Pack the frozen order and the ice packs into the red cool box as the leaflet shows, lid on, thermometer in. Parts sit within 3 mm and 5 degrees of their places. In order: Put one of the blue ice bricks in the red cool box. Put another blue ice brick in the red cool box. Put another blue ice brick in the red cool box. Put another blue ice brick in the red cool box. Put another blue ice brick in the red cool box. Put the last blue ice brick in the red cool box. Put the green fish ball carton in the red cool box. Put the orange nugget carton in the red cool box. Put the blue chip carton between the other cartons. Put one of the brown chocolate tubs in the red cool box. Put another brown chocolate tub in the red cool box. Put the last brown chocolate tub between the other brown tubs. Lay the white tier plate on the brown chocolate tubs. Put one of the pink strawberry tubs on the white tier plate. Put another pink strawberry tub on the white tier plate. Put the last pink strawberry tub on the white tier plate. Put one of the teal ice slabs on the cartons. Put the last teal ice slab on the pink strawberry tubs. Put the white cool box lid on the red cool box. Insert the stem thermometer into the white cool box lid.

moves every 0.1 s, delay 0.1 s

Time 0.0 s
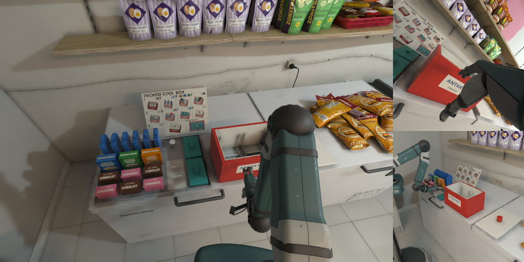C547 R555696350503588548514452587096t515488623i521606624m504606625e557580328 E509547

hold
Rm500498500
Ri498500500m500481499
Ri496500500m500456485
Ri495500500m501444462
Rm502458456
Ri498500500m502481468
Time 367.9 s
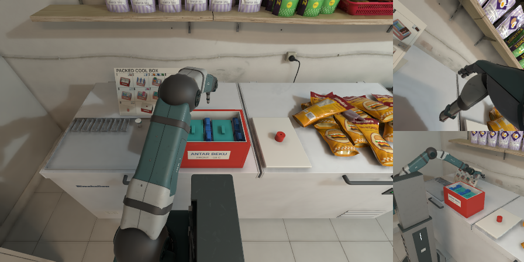C548 R521653457508596527527472592096t515488623i524606624m506606625e491569340 E410548

R502500500 B492500463
B490500450
R501500499 B489501439
B487501431
B486501428
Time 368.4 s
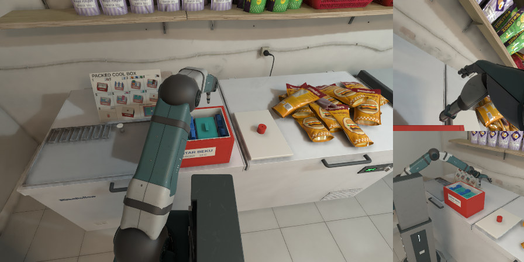C548 R521653456508596526527472592096t515488623i524606624m506606625e490569340 E410548

B486501429
B488501432
B489501439
B490501449
B492500463
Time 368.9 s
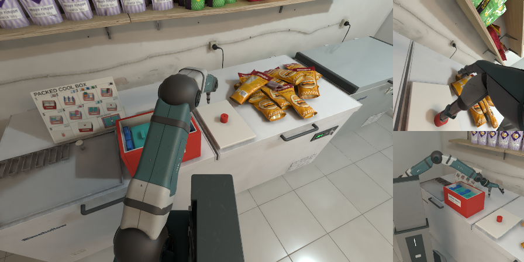C548 R521653456508596527527472592096t515488623i524606624m506606625e490569340 E410548

R500500500 B496500478
hold
R497499500
R499500500
R501500500
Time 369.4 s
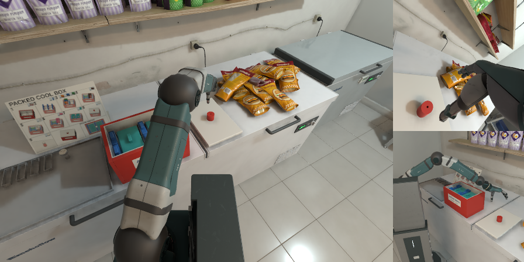C548 R520653457508596527527472592096t515488623i524606624m506606625e490569340 E410548

hold
hold
hold
hold
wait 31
R501508502t500510502i500490502m500493500
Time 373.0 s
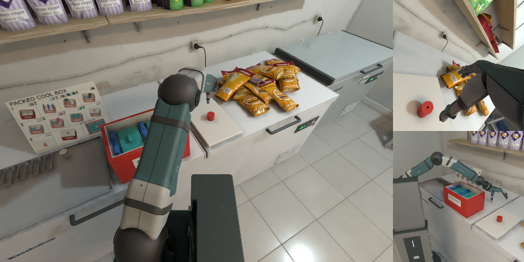C548 R520653457508596527527472592096t515488623i524606624m506606625e490569340 E410548

R502517504i500485502m500488500
R503529507t500509501i500488501m500489500
R504538509t500505500i500497500m500496500
R505545510t500504500i500499500m500496500
R505547509t500501500i500501500m500499500
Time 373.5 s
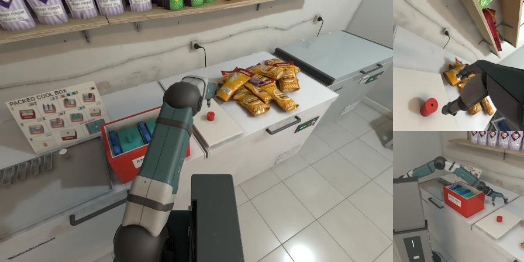C548 R522667460508596526527473592080t515499624i524593626m506595626e492578345 E410548

R504546507t500506501i499497500m500496500
R502541505t500502500i500499500m500498500
R501531502t500507501i500499500m500497500
R500521501t500498500i500502500m500500499
R500510500t500504500i500498500m500497500
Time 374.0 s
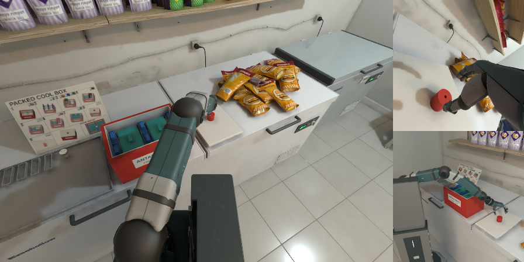C548 R523688463508596526527473592072t515504625i524591626m506591625e494595351 E410548

Rt500496499i500503499m500501500
Rt500502500i500499500m500498500
Rt500497499m500502500
Ri500499500m500501500
hold
R501503500
R501508500
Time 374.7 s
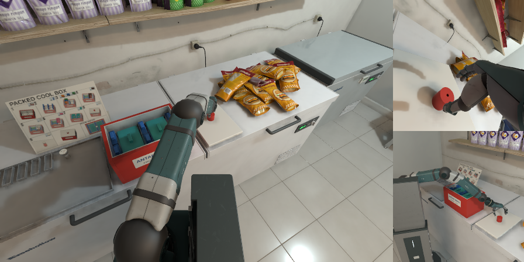C548 R523690463508596527527472592075t515502624i524591626m506591625e494597352 E410548

R501513500500501501500
R500515500
R500516500500500500500
R500516500
R500516500
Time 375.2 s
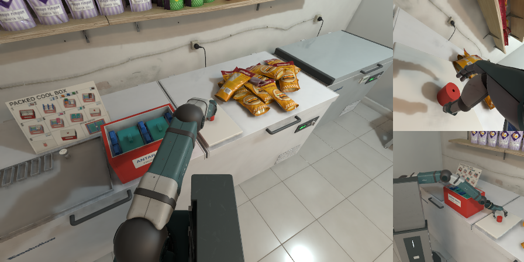C548 R524697463508596526528473592075t515502624i524592626m506591625e494603353 E410548

R500514500
R500509500
R500505499
hold
hold
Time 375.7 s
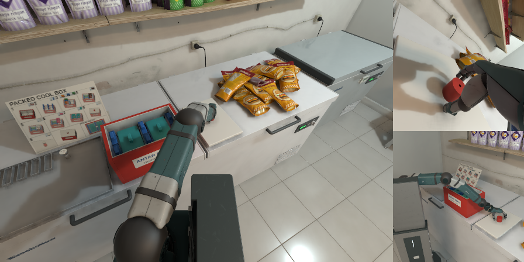C548 R524703463508596526528473592075t515502624i524592626m506591625e495608354 E410548

hold
hold
Rt499500501
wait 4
Rt500509500i500489500m500488500
Rt500509499
Ri500489500m500488500
Rt500508500i500488500m500488500
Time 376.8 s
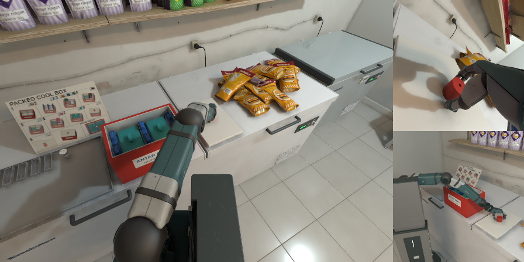C548 R524703463508596526528473592057t515510625i524582626m506581625e495608354 E410548

Rt500510500i500488500m500488500
Rt500510500i500487500m500488500
Rt500499500i500499500m500499500
Rt501510498i499495498m500496497
Rt501522496i498491497m500491496
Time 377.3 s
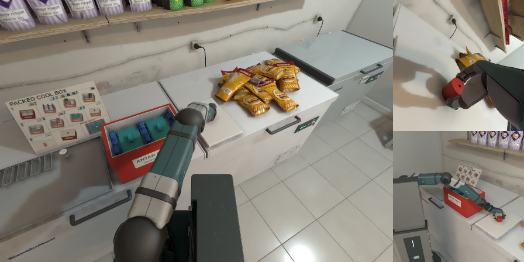C548 R524702463508596526528472592044t515514625i524573626m506572626e495608354 E410548

Rt502529493i498486496m499487495
hold
Rt503529493i498483496m500484495
R500495500m500484495
R500489500
R500479500
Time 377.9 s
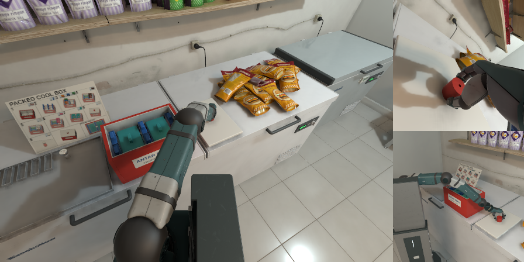C548 R523702463508596526528473592040t515516624i524571625m506571625e494607353 E410548

R500470498
R499459496
R499450495
R499444495
R499443494t502531492i498486496m500488495
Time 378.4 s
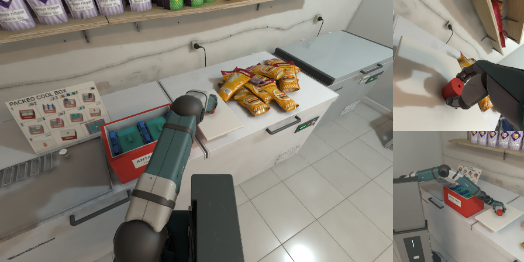C548 R523682461508596527528472592039t516516625i524571625m506569625e494593350 E410548

R498444494
R498444495
R497447492
R496452486
R494463476
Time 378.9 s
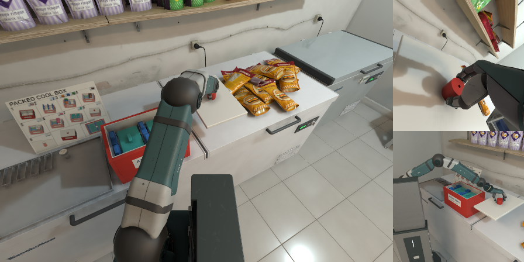C548 R522654458508596527528472592039t516516625i524571625m506569625e491573342 E410548

R491476465
R488487455
R486493450
R485496448
R486496450
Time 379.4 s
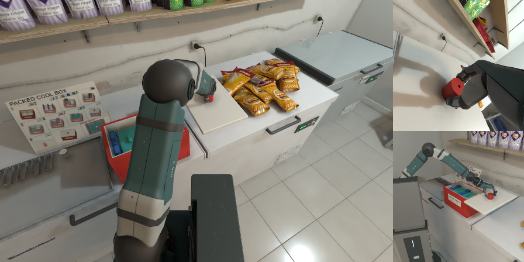C548 R516645436508596527528472592039t516516625i524571625m506569625e487554327 E410548

R488497458499500500500
R492498469
R495499482
R498499493
hold
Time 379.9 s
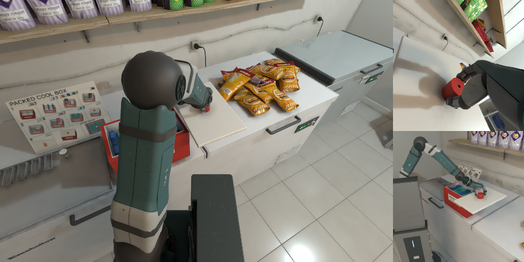C548 R511644420508596527528472592039t516516625i524571625m506569625e483544314 E410548

R500499500
hold
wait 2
B497500505
B491500513
B484500524
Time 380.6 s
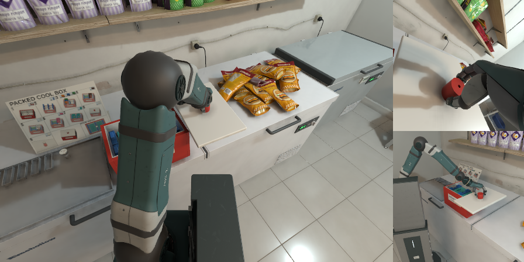C548 R512644420508596526528473592039t516516625i524571625m506569625e483544314 E410548

B477499533
R500499500 B471499542
R499499500 B466499549
B461498557
R499498499 B456497566
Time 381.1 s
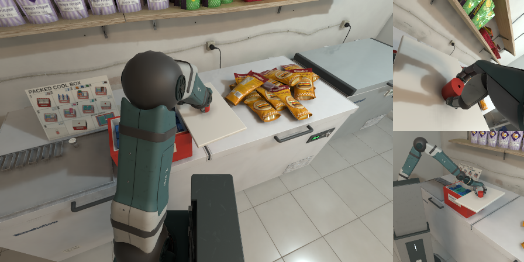C548 R511644420508596526528473592039t516516625i524571625m506569625e483544314 E410548

Rt501531492m500489497 B452497571
B449497573
B447496577
B446496581
B446496581
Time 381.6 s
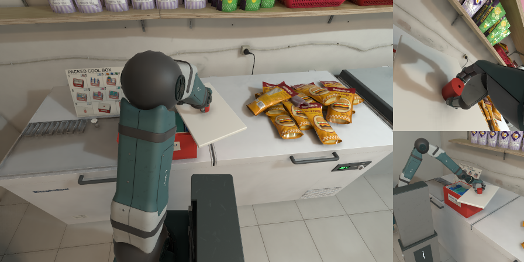C548 R511644419508596526528473592039t515516624i524571625m506570625e483544314 E410548

B445496581
B446496580
B448496576
B451496572
B454497566
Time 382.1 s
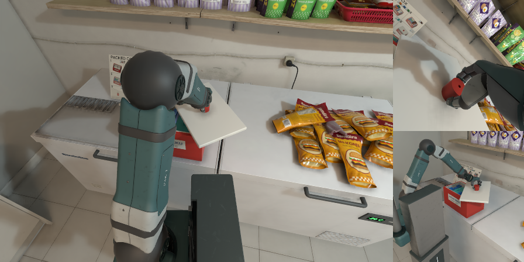C548 R511644419508596526528473592039t515516624i524571625m506570625e482544314 E410548

B458497560
B463497554
B469498546
R499498500 B475498535
B481499527
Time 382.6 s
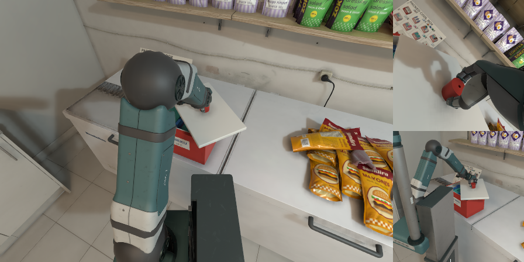C548 R511644419508596526528473592039t515516624i524571625m506570625e482544314 E410548

B487499519
R500499500 B494499510
R500499499 B496499501
B493499491
B486499480
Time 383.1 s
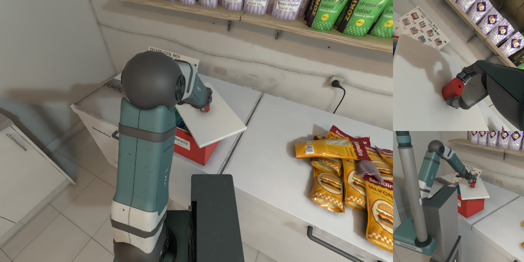C548 R511644419508596526528473592039t515516624i524571625m506570625e483544314 E410548

R503498500 B478500467
B471500455
B466501445
R501499499 B461502435
B455503428
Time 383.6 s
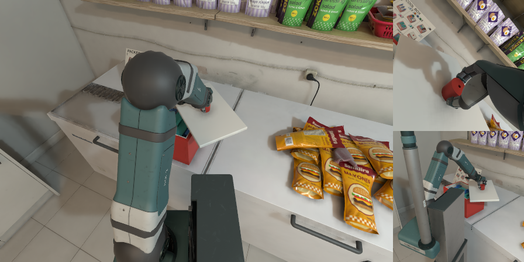C548 R512644419508596526528473592039t515516624i524571625m506570625e483544314 E410548

R502498499 B451503423
B448504419
B446505415
B444505415
B444505416
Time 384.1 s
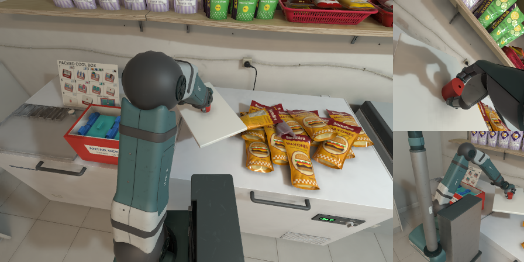C548 R512644419508596526528473592039t515516624i524571625m506570625e483544314 E410548

B444505416
Rt503530492m500488496 B445505419
B447505424
B451505429
B455504436
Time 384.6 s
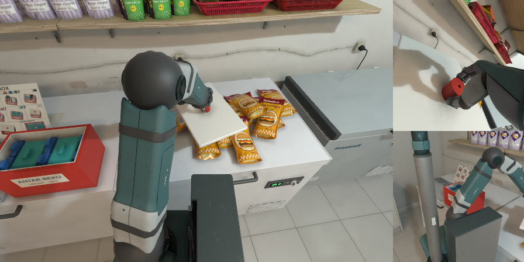C548 R512644419508596526528473592039t515516624i524571625m506570625e483544314 E410548

B460504445
B465503453
R499498499 B472503462
R498498499 B478502471
B485502481
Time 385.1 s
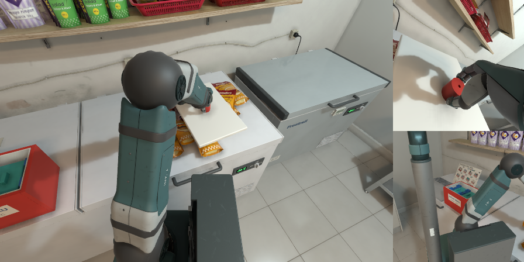C548 R511644419508596526528473592039t515516624i524571625m506570625e482544314 E410548

R498499499 B492502490
R498499500
hold
hold
R501498499
